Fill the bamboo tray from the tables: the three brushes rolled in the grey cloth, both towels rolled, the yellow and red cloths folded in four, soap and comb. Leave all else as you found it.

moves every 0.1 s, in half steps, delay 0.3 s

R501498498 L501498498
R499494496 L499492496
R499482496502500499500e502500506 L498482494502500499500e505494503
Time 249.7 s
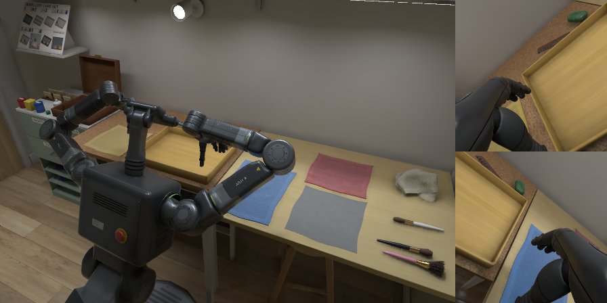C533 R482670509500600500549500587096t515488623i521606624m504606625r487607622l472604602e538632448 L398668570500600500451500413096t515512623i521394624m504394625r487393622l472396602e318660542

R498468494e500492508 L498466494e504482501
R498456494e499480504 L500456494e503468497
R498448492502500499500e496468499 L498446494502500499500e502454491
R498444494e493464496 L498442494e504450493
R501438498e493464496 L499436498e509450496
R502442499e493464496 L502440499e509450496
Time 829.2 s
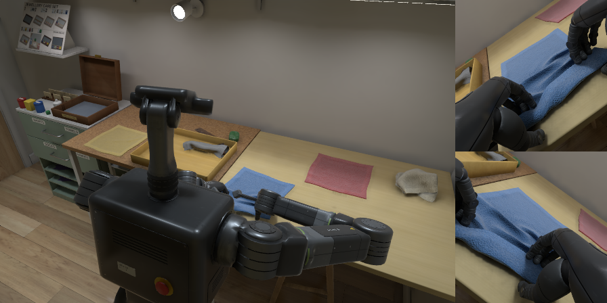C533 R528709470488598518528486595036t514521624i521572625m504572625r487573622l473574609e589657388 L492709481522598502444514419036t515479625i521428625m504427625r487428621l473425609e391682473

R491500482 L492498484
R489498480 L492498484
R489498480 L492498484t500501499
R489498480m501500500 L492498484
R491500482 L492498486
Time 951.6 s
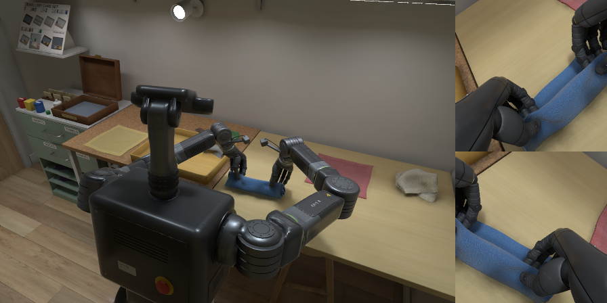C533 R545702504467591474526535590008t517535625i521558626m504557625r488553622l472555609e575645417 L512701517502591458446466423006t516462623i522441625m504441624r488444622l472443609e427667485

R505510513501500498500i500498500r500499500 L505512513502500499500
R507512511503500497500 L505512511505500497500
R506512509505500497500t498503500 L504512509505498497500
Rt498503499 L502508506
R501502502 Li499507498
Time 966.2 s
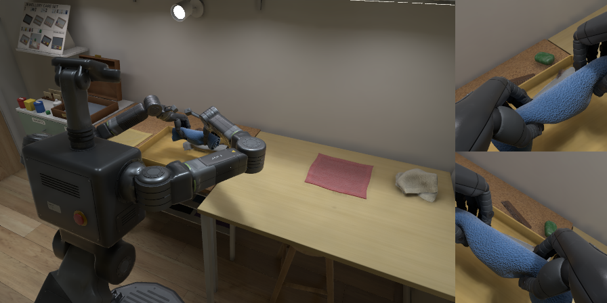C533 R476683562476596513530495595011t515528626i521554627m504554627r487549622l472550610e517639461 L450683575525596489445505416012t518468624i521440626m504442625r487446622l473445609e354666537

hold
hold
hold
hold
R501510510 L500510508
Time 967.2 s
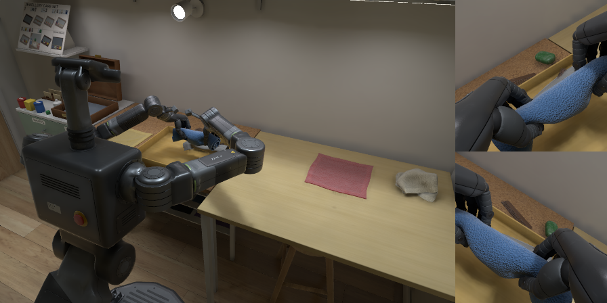C533 R476686565476596513530495595011t515528626i521554627m504554627r487549622l472549610e515641464 L450686577525596489445505416012t518468624i521440626m504442625r487446622l473445609e354667536

R500528516 L500528516
R500526506500500500500 L500526506500500500500
R500520500 L500522500
R500522500498500501500 L500522500498500501500
R500522500 L500522500
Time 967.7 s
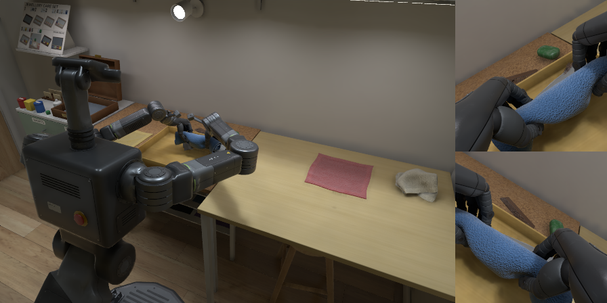C533 R477694571476596512530495595011t515528626i521554627m504554627r487549622l472549610e511645468 L451694583525596489445505417012t518468624i521440626m504442625r487446622l473445609e356669535

R500522500 L500522500
R499518498500500500500 L499520498498500501500
R498516494499500502500 L497516497
R498514494e499502502 L497512495498500501500
R498512494498500501500 L496512493
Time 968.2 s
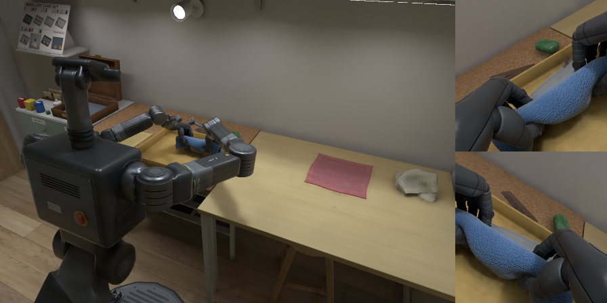C533 R477700571475596511530496595011t515528626i521554627m504554627r487549622l472549610e510648468 L451700583525596488445504416012t518468624i521440626m504442625r487446622l473445609e356671534

R498508492 L496510493498500501500
R496508491 L496508493
R495506489 L496504491
R496504491 L496504491
R496504491 L496504491
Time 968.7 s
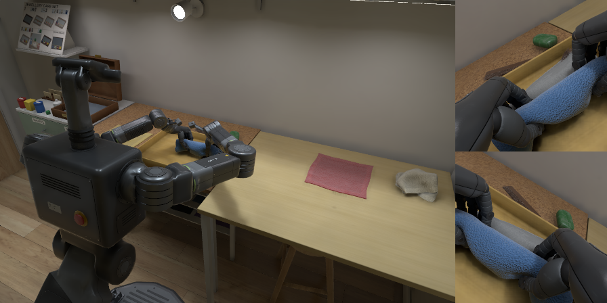C533 R477704570475596510530498595011t515528626i521554627m504554627r487548622l472549610e510648468 L451704582524596486445502416012t518468624i521440626m504442625r487446622l473445609e356673533

R497504490 L496504491
R498502492
hold
hold
Rr500499500 L499498498
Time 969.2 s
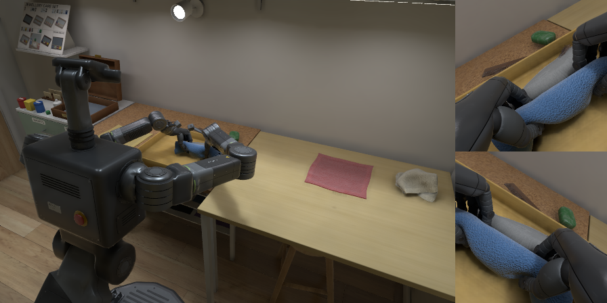C533 R476706568475596510530498595011t515528626i521554627m504554627r487548622l472549610e511650467 L450706581524596486445502416012t518468624i521440626m504442625r487446622l473445609e355675533

R499498496t500500499i500505501m499507501r499509502l497509502 L499498496502500499500t497499499i500498500m500494500r500492501l498492502
R497498495t500486500i500519502m499521501r499523503l496527503 Lt497517501i500481501m500483501r500478502l497476503
R497498495502500499500t500476499i500535499m500532500r500540500l499537500 L497496495t497528500i500473500m500471500r500468500l500470501
Rt500476499i500531498m501525499r500530499l503530497 Lt498529500i500471499m501475500r501475499l501475498
R499496496502500499500t500485499i500521497m501516498r501518498l504519496 L498496494502500499500t499518499i500483499m501481499l501487497
R499496496502500499500t500494499i500508498m500510498r501509498l503509497 Lt500507499i500493499m500492499r500491499l501491497
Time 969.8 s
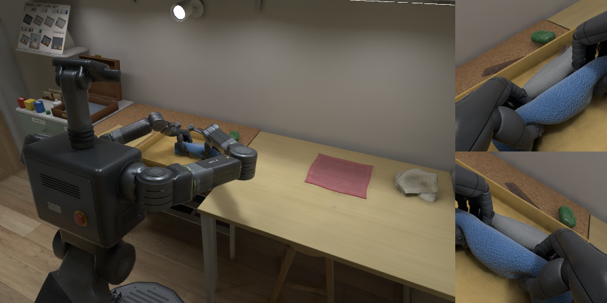C533 R475706568475596510530498595029t515521626i521565628m503566628r486563624l468566613e511650467 L450706580524596487445502416030t516475625i521430627m503432626r487433624l470430613e354675532

R498496494l500507498 L498498494r500494499l501493498
R497498495502500499500l500503499 L497498497502500499500
L497498497
R497498497 L497496497
R499496496502500499500 L498496494502500499500
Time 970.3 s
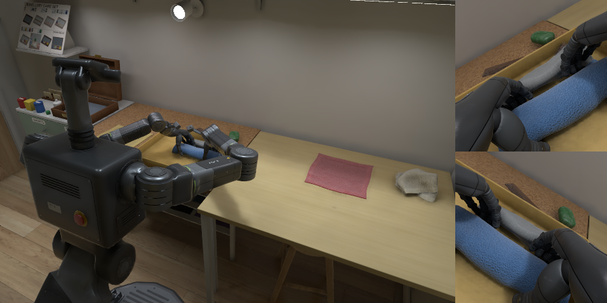C533 R475706567475596511530497595073t515502625i521591625m504590625r487590622l472592608e512650466 L449706579524596488445503416075t515498624i521408625m504409625r487410622l472410609e353675532

R498496494
L499498496
R497498497
hold
hold
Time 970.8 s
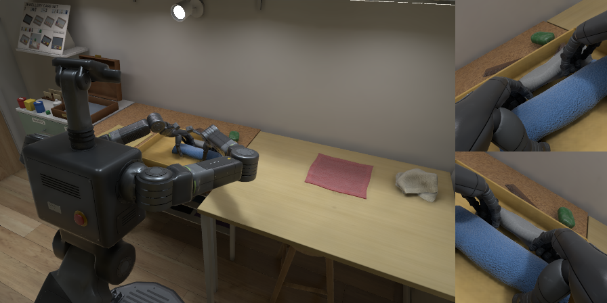C533 R475706567476596513530495595074t515502624i521592625m504592625r488592622l472593608e512650465 L449706579525596489445505416075t515498624i521408625m504408625r488408621l472407608e352676532

hold
R499490496 L499490496
R499484496 L499484496
R499478496 L497478497
R499480496 L497480497
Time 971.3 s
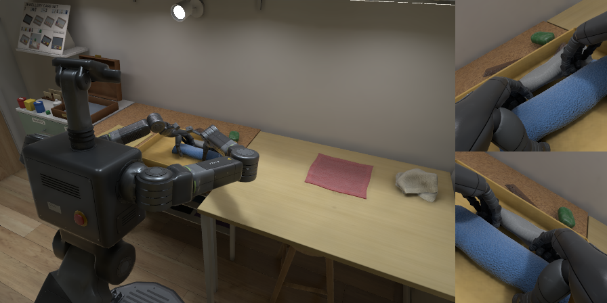C533 R475706566476596513530495595074t515502624i521592625m504592625r488592622l472593608e512650465 L449706579525596489445505416075t515498624i521408625m504408625r488408621l472407608e352676532

R499480496 L497480497
R499480496 L498480494
R497478497 L498478494e497488505
R497474495 L498474494e498486507
R497472495 L497472495
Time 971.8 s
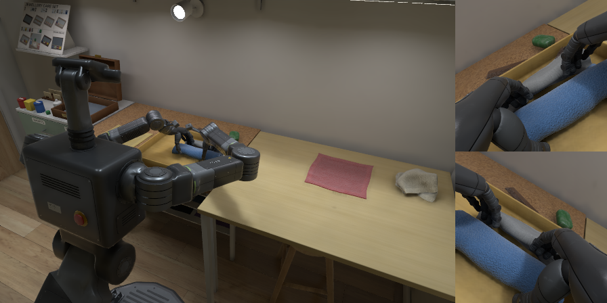C533 R475702566476596513530495595074t515502624i521592625m504592625r488592622l472593608e513648465 L449702578525596489445505416075t515498624i521408625m504408625r488408621l472407608e352675533

R498472494 L497472495
R498472494 L499472496
R498472492 L497472495
R501464487499500496500 L490464492502500501500
R505456480498500492500e509468494 L479456491505500505500
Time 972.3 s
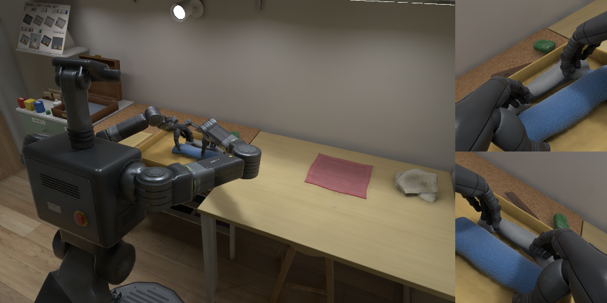C533 R474697565476596513530495595074t515502624i521592625m504592625r488592622l472593608e514646464 L448696577525596489445505416075t515498624i521408625m504408625r488408621l472407608e351672534

R508450475497500490500 L477450490506500509500
R510452475497500490500 L475452490504500509500
R510452475497500490500 L477454490504500509500
R509454477497500490500 L477454491504500509500
R504468484 L486468493503500505500
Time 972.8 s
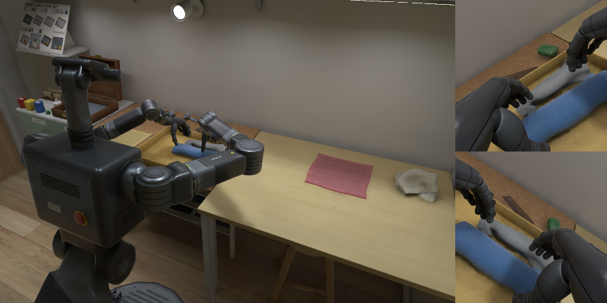C533 R475688562480597512530495595074t515502624i521592625m504592625r488592622l472593608e516640462 L445688576522597492445506417075t515498624i521408625m504408625r488408621l472407608e350668536

hold
hold
hold
hold
B500498500
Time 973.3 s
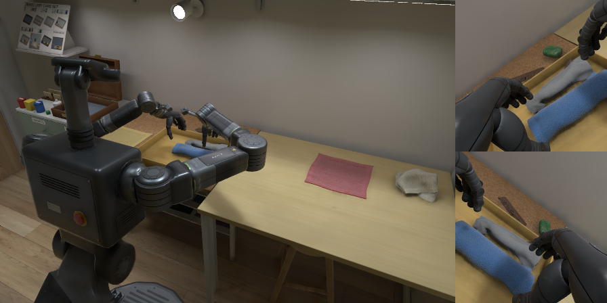C533 R477679558485598510530495595074t515502624i521592625m504592625r488592622l472593608e518635461 L441679575517598495445505417075t515498624i521408625m504408625r488408621l472407608e348664538

B500492499
B501483497
R505498497500500500500 B501474495
B501465493
B501458492
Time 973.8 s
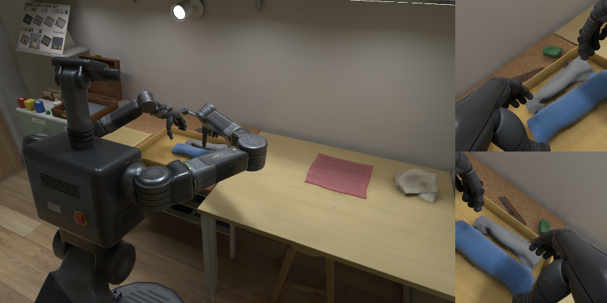C533 R478679557485598510530495595074t515502624i521592625m504592625r488592622l472593608e519635460 L441680574517598495445505417075t515498624i521408625m504408625r488408621l472407608e350664537

B501450491
B501444489
B502439488
B502435488
B502432488
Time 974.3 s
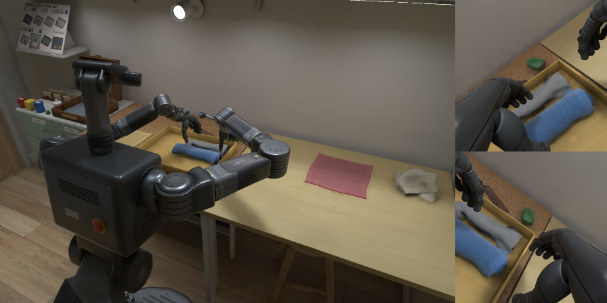C533 R502680546486598510532495594074t515502624i521592625m504592625r488592622l472593608e542635445 L466680564517598494443505418075t515498624i521408625m504408625r488408621l472407608e376664528

L499498498 B501430487
B502429486
B502428486
R499498498 B502429487
B501432487
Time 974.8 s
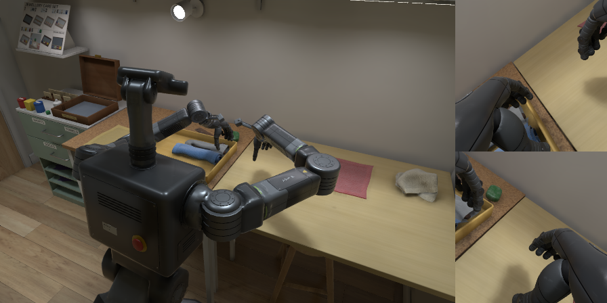C533 R539680526486598511537495593074t515502624i521592625m504592625r488592622l472593608e575635424 L504680546517598494439505421075t515498624i521408625m504408625r488408621l472407608e413664514

B501436488
B502442489
B502447490
B501454491
B501461493
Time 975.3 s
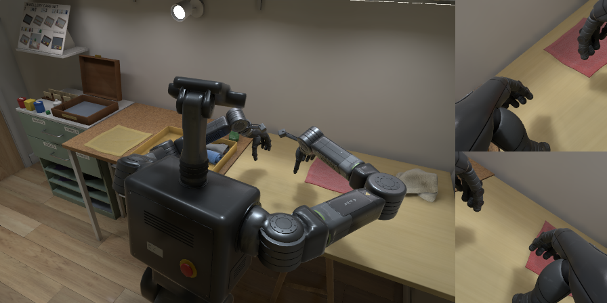C533 R576680504486598512541495591074t515502624i521592625m504592625r488592622l472593608e606635401 L542680525516598493435505424075t515498624i521408625m504408625r488408621l472407608e448664498

B501469494
B501477496
B500487497
hold
hold
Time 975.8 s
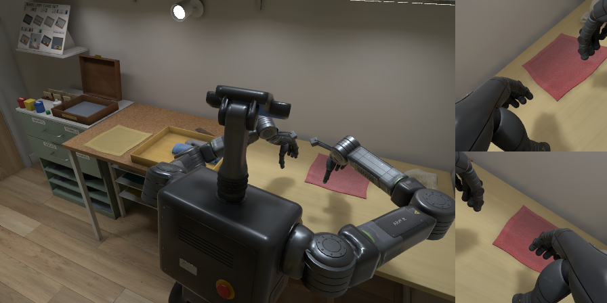C533 R597680490487598512544495590074t515502624i521592625m504592625r488592622l472593608e623635388 L564679512516598493433505426075t515498624i521408625m504408625r488408621l472407608e467664489

hold
hold
hold
hold
hold
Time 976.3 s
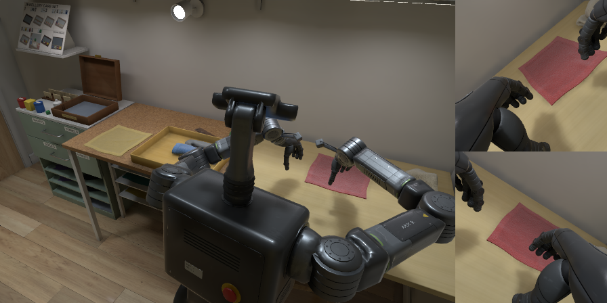C533 R598679489487598512544495590074t515502624i521592625m504592625r488592622l472593608e624635387 L565680512516598492433505426075t515498624i521408625m504408625r488408621l472407608e468664489

hold
R524480496499506498500t500502500i500498500m500499500r500499500l500499500 L504478493502506499500
R549464491499512498500t500507500i500492500m500493500r500494500l500494501 L513458486506512498500
R565452489499516498500t500512500i500488500m500488500r500488500l500490501 L518444483508516500500
R567454489499516498500t500505500i500497500m500499500r500494500l500495501 L520444482508518500500
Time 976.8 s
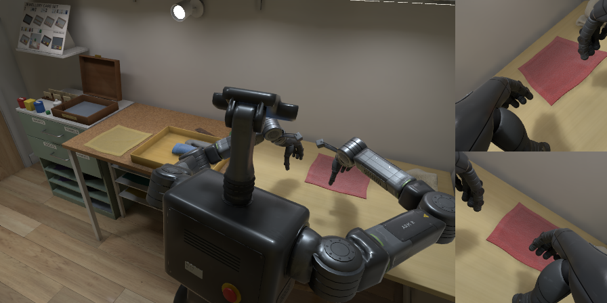C533 R599680489487598512544495590074t515502624i521592625m504592625r488592622l472593608e624635387 L566680511516598492433505426075t515498624i521408625m504408625r488408621l472407608e469664489

R564454492499514496500i500499500m500499500r500499500l500497500 L519444485506518500500
R564454492499516496500t500503500i500497500m500496500r500497500l500497500 L517446485506518498500
R563454490499516496500t500504500m500496500 L517446485506516498500
R563454490499516496500t501511500i500493500m500496500e502474491 L516446483506516500500
R563452490501514496500t500502500i500499500m500498500e501474496 L516444483508516500500
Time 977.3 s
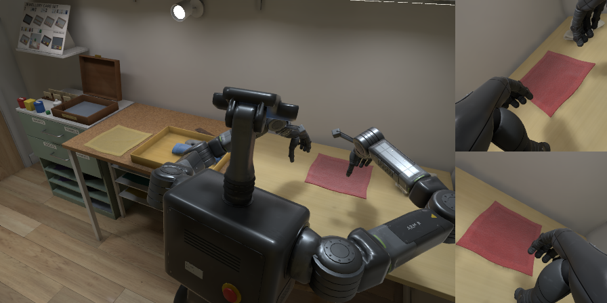C533 R617668487491599513556495583059t515510624i521583625m504584625r488584622l473584609e626630383 L571666508515599496422510438075t515498624i521408625m504408625r488408621l472407608e474657490

R563454490499516496500t500505500i500497500m500497500e499476496 L516446483508516498500
R563454490499516498500t499497500i500501500m500499500e498480501 L516448483506516498500
R562452492499516498500i500501500 L516446483506516500500
R562454492499514496500t500497500 L517444485506518500500
R562454492499514496500 L517446485508518498500
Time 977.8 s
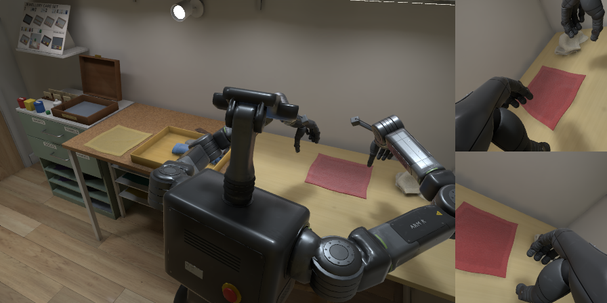C533 R632658484495599513566494575046t515517624i521578625m504579625r488580622l472582609e626625381 L575654504516599500415513449075t515498624i521408625m504408625r488408621l472407608e478651491

R562454490499516496500 L516446483508516498500
R562454490499516496500 L516446483508516498500
R562452490501516496500 L514446484506516500500
R560456491501514496500 L515450486506516500500
R538470494499510496500 L510466489504510499500
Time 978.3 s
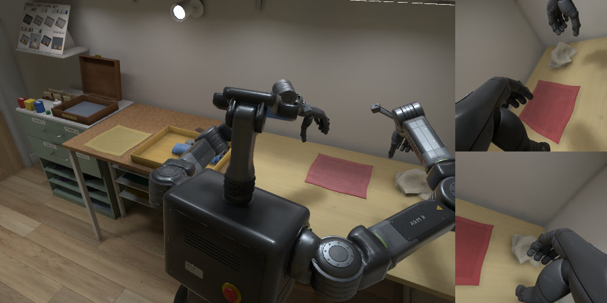C533 R648647482499599512575493566050t515515624i521579625m504580625r488580622l472582609e625621382 L579641501516599503409516462075t515498624i521408625m504408625r488408621l472407608e484644491

R514486498499504498500 L503484495
hold
hold
hold
hold
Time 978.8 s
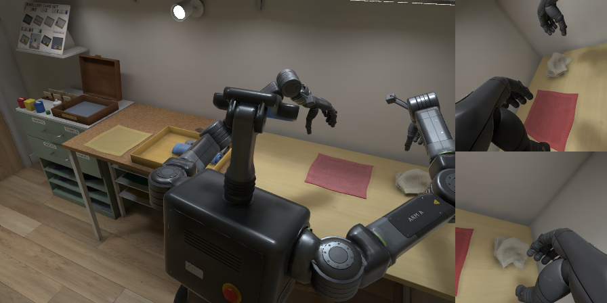C533 R658641481501599512580492560050t515515624i521579625m504580625r488580622l472582609e623617385 L582633498517598505406517471075t515498624i521408625m504408625r488408621l472407608e489637490

R498500499
R498508501e502518508 L498508501e502510501
R498524501e505546513 L499524502e509532504
R499544502498500501500e511576518 L499542502498500501500e516554506
R501556502e513590519 L501554502e519568510
R501558502498500501500e515592519 L501556502e518570512
R498552499e514586515 L498552501500500500500e516568514
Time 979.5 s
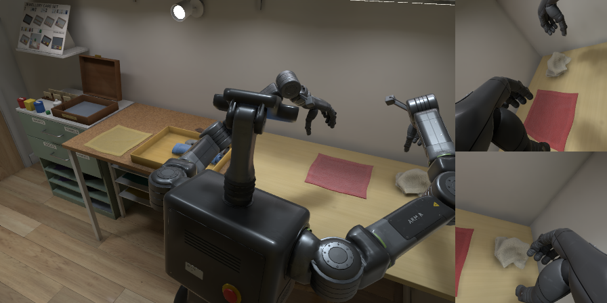C533 R658643481502599512580491560050t515515624i521579625m504580625r488580622l472582609e624621385 L582635499517598505406518471075t515498624i521408625m504408625r488408621l472407608e489640490

R498544499e514576515 L498544499e516562514
R496542499e514574515 L497542497e518560514
R498542499e513574517 L498542499e519560516
R498542499e513574519 L498542501e517558516
R498540499e513572519 L498540501e517556516
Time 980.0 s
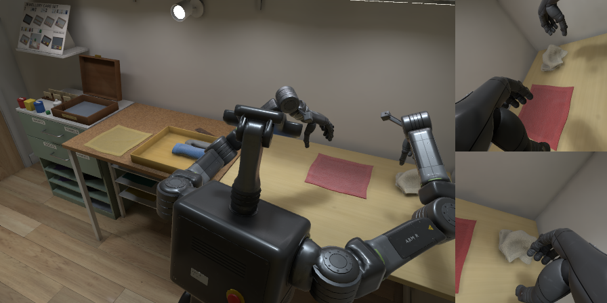C533 R658657481501599511580492560050t515515624i521579625m504580625r488580622l472582609e628642389 L583649499516599504406517471075t515498624i521408625m504408625r488408621l472407608e493657493

R496538499e512572522 L498540499e519556516
R496536499e512572522 L495538497e519556516
R496534499e510572524 L495534497e521554517
R495530497e509572529 L495532497e523554519
R495520495e509570533 L495522495e527548518
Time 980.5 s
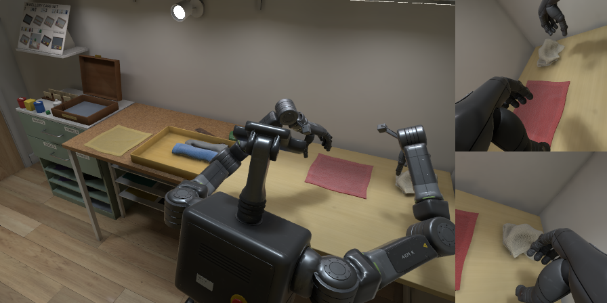C533 R658669481501599511580492560050t515515624i521579625m504580625r488580622l472582609e632661392 L583661499516599504406517471075t515498624i521408625m504408625r488408621l472407608e497672497

R495504495502500499500e504554530 L494508493502500499500e522530513
R495490495e497526521 L494494493e514510505
hold
hold
hold
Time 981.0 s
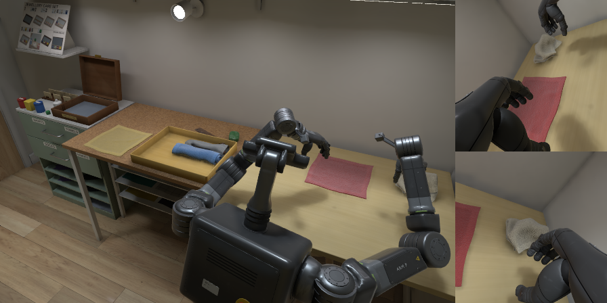C533 R658676481501599511580492560050t515515624i521579625m504580625r488580622l472582609e635678398 L582668499516599504406517471075t515498624i521408625m504408625r488408621l472407608e502684501

hold
hold
L498498499 B507498509
B519494524
B529491538
